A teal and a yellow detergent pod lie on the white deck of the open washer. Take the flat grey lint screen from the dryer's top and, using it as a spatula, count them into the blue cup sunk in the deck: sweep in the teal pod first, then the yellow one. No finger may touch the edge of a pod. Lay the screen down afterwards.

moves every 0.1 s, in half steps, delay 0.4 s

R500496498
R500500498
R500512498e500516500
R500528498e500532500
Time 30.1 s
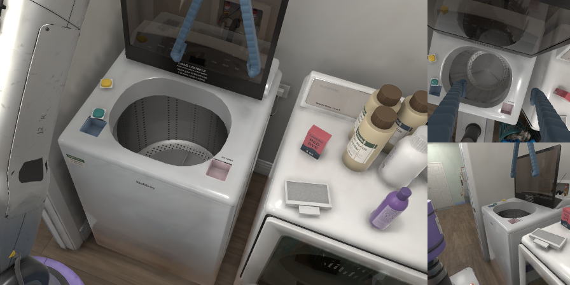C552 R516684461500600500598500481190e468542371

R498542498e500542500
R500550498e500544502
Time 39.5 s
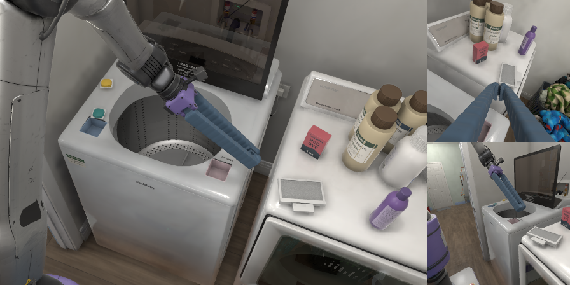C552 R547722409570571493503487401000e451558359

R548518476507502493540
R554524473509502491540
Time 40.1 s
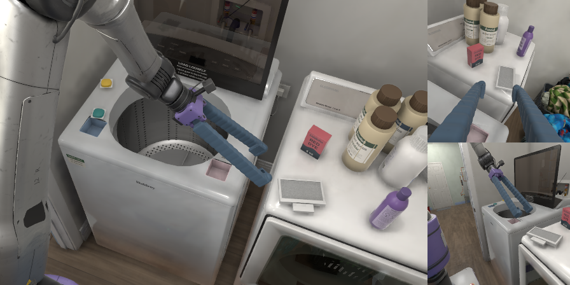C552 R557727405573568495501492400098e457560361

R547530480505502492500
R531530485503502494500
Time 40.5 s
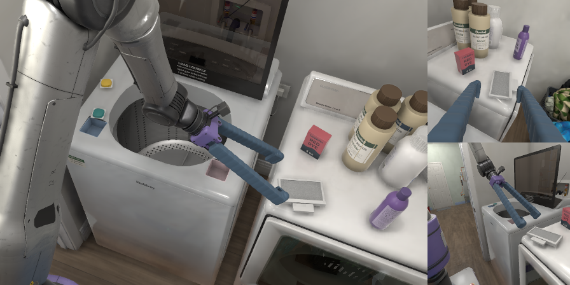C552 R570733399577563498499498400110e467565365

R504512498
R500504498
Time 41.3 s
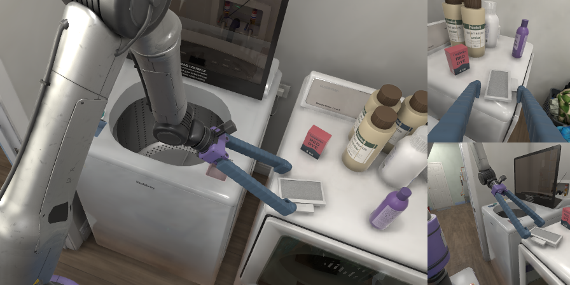C552 R575740397579561498498500400110e474572371

R500496500500500500463
hold
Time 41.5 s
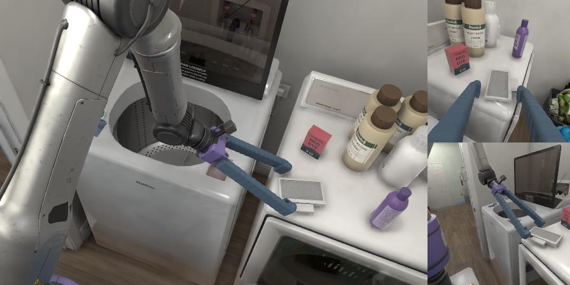C552 R575740397579561498498500400110e474572371

R500496498500500500490
R500492498502500500490
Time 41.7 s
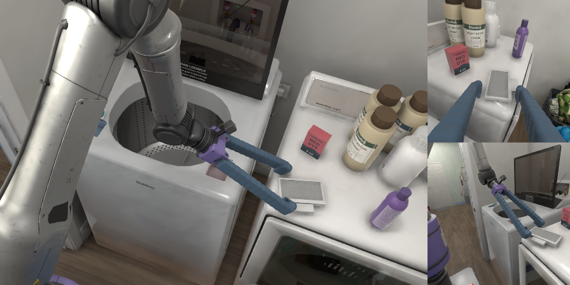C552 R575740397579561498498500400081e474572371

R500484498502500500490
R500470498500500500500
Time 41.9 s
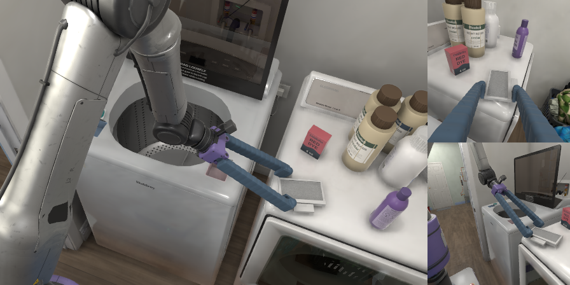C552 R575740397579561498498500400081e474572371

R500462498
R500466498
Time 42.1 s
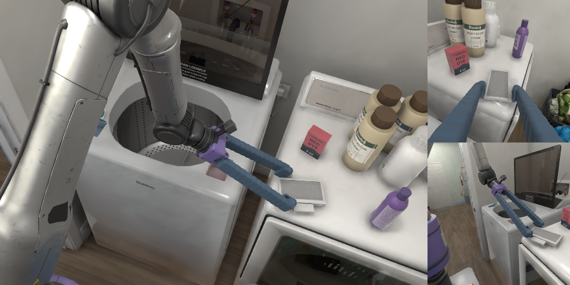C552 R575740397579561499498500400081e474571370

R500476500
R500486500
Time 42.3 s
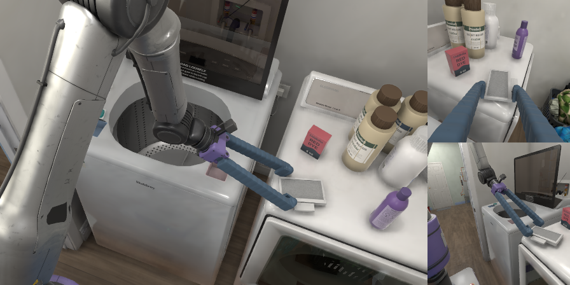C552 R575737397579561499498500400081e473570368

hold
hold
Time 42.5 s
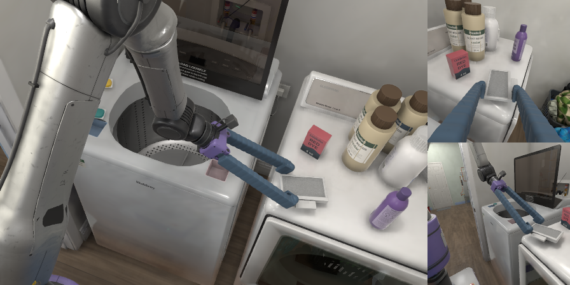C552 R575734397579562499498500400081e471567365

hold
R492488503
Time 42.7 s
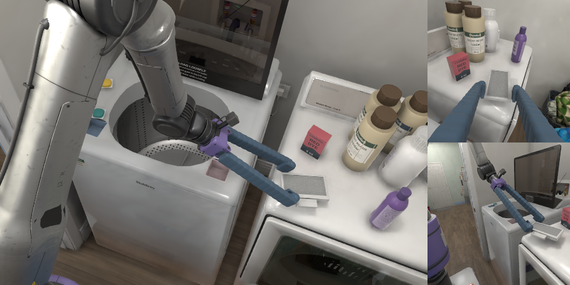C552 R575732397579562499498500400081e470566364

R481478508
R457466516496498504500
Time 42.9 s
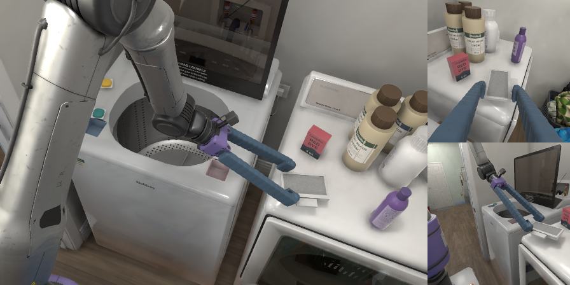C552 R575732397579562499498500400081e470566364

R438462525493498507500
R417466535491496511500
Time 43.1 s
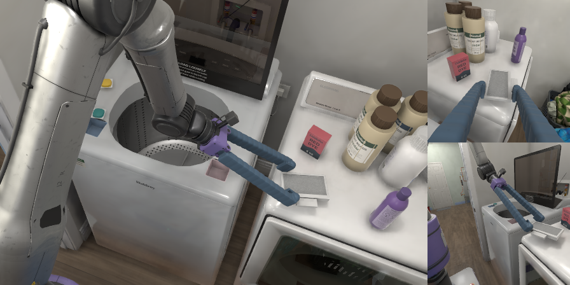C552 R575732398579561499498500400081e470566364

R405476540489494513500
R399480542485494515500
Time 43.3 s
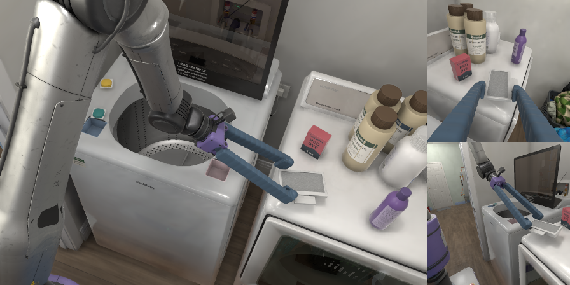C552 R570729399578562499499499400081e466564362

R397480545483494515500
R399482544483494515500
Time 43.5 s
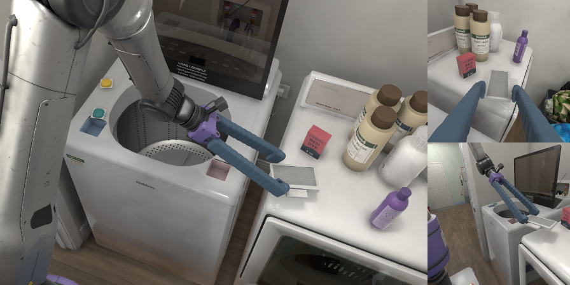C552 R562725403576565497500496400081e459560360

R399482544483492513500
R399482544483490513500
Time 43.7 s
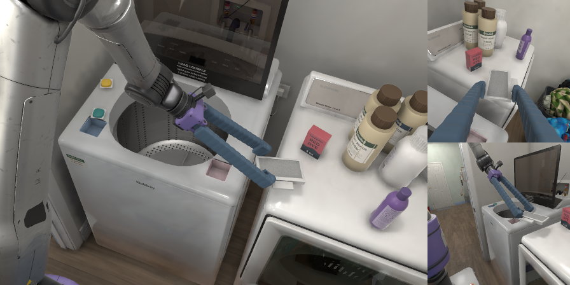C552 R551723407573568496503490401081e452558359

R397484545483490513500
R397484541485486513500
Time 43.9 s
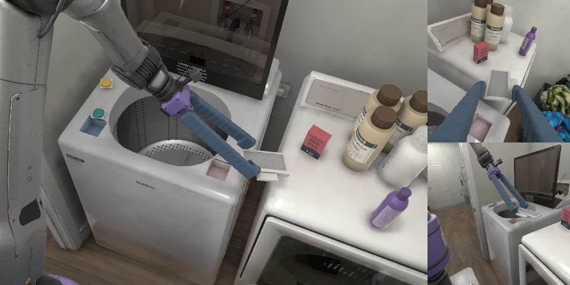C552 R540721412570571492506484401081e447558360

R397484539485482513500
R395482535487480517500
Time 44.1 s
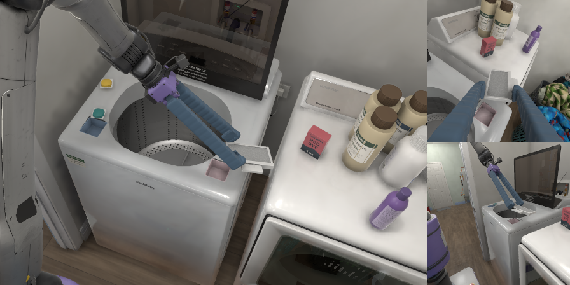C552 R529719417567573490510478403081e442557361

R395484535488478519500
R394484533490474521500
